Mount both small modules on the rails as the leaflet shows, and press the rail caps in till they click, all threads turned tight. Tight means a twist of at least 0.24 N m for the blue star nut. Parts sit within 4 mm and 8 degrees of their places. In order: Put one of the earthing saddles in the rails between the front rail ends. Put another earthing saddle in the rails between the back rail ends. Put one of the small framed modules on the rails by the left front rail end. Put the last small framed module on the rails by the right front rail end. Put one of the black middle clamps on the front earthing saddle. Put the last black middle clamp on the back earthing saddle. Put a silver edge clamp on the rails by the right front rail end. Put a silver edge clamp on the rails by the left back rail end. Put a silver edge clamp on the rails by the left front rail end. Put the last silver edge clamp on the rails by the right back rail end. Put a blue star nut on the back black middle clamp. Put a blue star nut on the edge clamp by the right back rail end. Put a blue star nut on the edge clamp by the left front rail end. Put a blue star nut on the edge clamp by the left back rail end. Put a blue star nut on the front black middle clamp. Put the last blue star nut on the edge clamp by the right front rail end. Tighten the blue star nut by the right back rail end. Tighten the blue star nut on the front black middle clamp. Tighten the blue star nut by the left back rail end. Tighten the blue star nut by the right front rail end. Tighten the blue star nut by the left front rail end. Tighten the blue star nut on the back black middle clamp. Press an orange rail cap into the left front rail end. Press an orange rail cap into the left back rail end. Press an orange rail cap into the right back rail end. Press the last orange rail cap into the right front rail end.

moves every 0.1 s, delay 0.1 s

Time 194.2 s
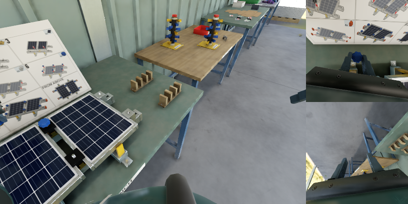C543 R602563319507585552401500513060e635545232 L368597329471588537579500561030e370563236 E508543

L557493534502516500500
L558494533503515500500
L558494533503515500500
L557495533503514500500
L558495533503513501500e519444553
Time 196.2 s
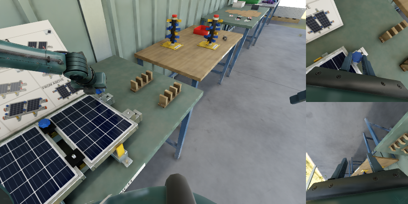C543 R602563319507585552401500513060e635545231 L442596370494583556599500512030e395515296 E508543

L500506500
hold
hold
L500500500
hold
hold
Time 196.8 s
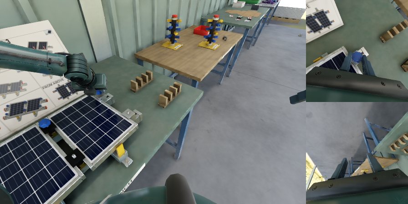C543 R602563319507585552401500513060e635545232 L442597370493582556599500512030e396515297 E508543

hold
L500500501500500500514
L501502501
L501503500
hold
hold
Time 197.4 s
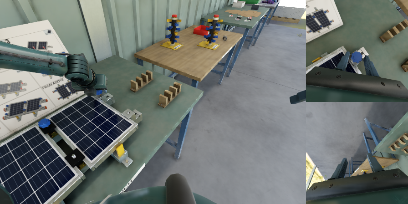C543 R602563319507585552401500513060e635545231 L442597370493582556599500512044e396515297 E508543

hold
hold
L500490498
L500478495500500499506
L501466492
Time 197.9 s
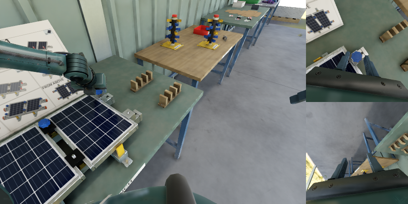C543 R602563319507585552401500513060e635545231 L442595369493582556599500512044e395515296 E508543

L501462491500500500500
L501467493e493490487
L501476495
L500488497
hold
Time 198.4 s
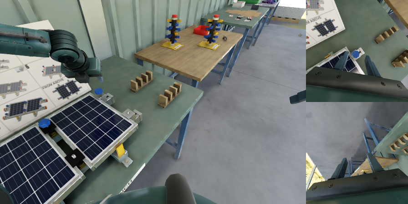C543 R602563319507585552401500513060e635545231 L443579366494582556599500512050e392509289 E508543

hold
hold
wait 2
B500500505
B501499513
B501498523
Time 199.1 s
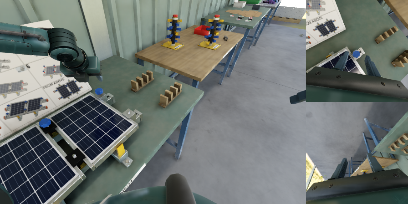C543 R602563319507585552401500513060e635545231 L442579365493582556599500512050e392509290 E508543

B502498532
B502498540
L500500500 B503497549
B503496557
B504496564
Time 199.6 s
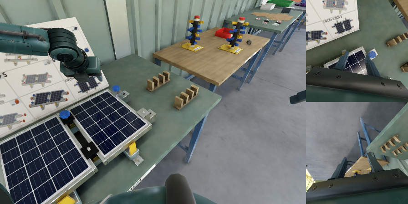C543 R602563319507585552401500513060e635545228 L442579365494582556599500512050e393508291 E508543

B504496569
B504496574
B504495579
B505495582
B505495584
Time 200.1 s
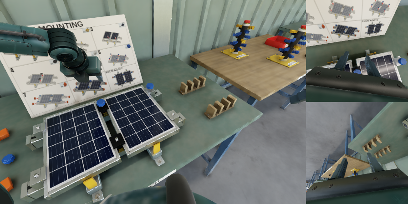C543 R602563319507585552401500513060e635545227 L442579365494582556599500512050e393509292 E508543

B505495584
B505495585
B505495583
B505495581
B504495578
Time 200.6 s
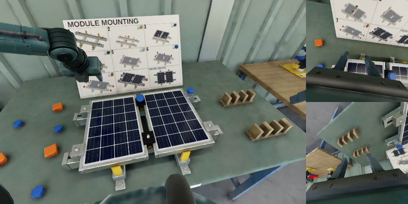C543 R602563319507585552401500513060e635545227 L442579365494582556599500512050e393509292 E508543

B504496573
B504496568
B504496561
B503497554
B503497546
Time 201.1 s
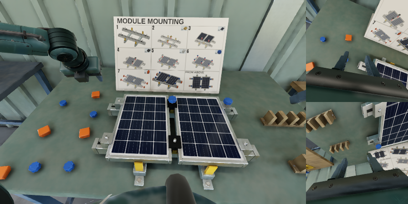C543 R602563319507585552401500513060e635545229 L442579365494582556599500512050e393509291 E508543

B502498538
B501498529
B501499520
B501499510
hold
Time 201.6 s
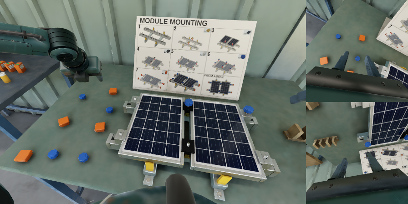C543 R602563319507585552401500513060e635545231 L442579365494582556599500512050e392509290 E508543

hold
hold
hold
hold
L499501498
L493506490500499499500
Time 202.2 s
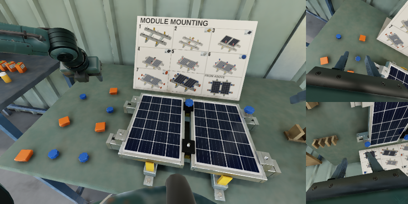C543 R602563319507585552401500513060e635545231 L442579365494582556599500512050e392508289 E508543

L486512482499496497500
L482515476498487490500
L482515475496476483500
L484514477495470479500
L487512481494468478500
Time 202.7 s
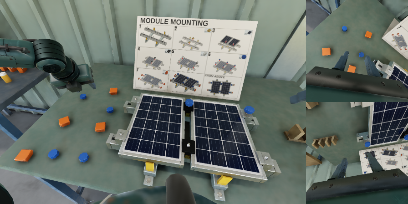C543 R602563319507585552401500513060e635545231 L436584356495585553595487530050e384514282 E508543

L489510483494466479500e485519486
L490509484494466480500e488517487
L490509485493465481500e490516489
L490509485492465481500e491513488
L490508485492465482500
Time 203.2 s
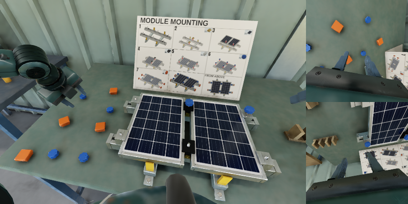C543 R602563319507585552401500513060e635545231 L430590347500591541551464578050e376523275 E508543

L491508486492465483500
L491508486492464485500
L492508486491464486500
L492507486490463487500
L492507486490463487500
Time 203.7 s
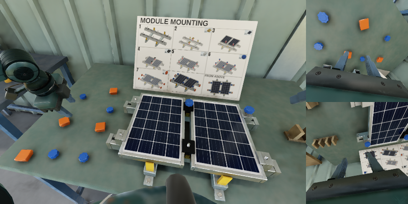C543 R602563319507585552401500513060e635545231 L425594340506596529482472594050e373529269 E508543

L492507486490463488500
L491507487489463489500
L491507487489463491500
L492507486488463492500
L492508486488463492500
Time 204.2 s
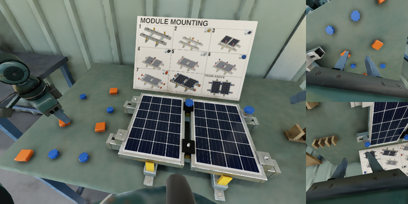C543 R602563319507585552401500513060e635545231 L421598333511598516423499564050e370534264 E508543

L492507486488462493500
L491508486487462495500
L491508486486462496500
L491508485486463497500
L491508485486463497500
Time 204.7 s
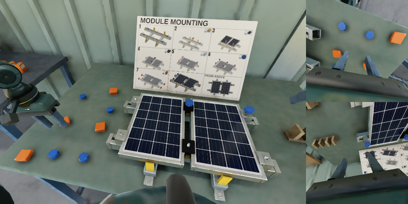C543 R602563319507585552401500513060e635545231 L416602326517599502401517499050e369539260 E508543

L491509484486462498500
L490511484485463500500
L490512483485464501500e498509492
L490514484486467501500e498506491
L492515486489474501500e499506492
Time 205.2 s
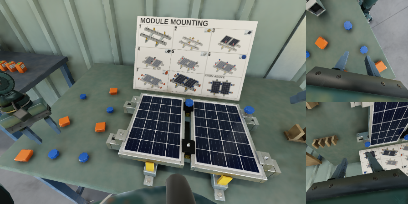C543 R602563319507585552401500513060e635545231 L411607317522597490425510435050e368545255 E508543

L494515489492482501500e500506495
L497509494496491501500
L499503498
hold
hold
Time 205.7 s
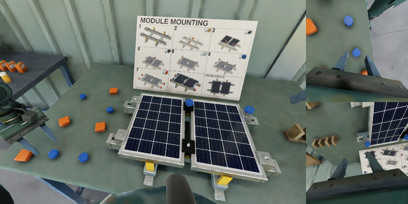C543 R602563319507585552401500513060e635545232 L408612313525596484446500416050e368547252 E508543

L501513499499498500500
L503526498499496500500
L503530498500496500500
L503526498
L502517498
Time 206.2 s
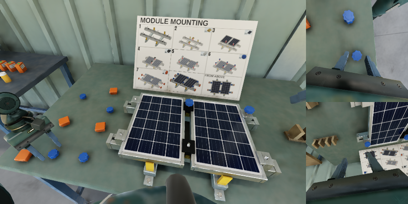C543 R602563319507585552401500513060e635545232 L410622312526595485450500413050e368545254 E508543

L501508499
hold
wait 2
L500500500500500500460
L500500500500500500460
L500500500500500500460
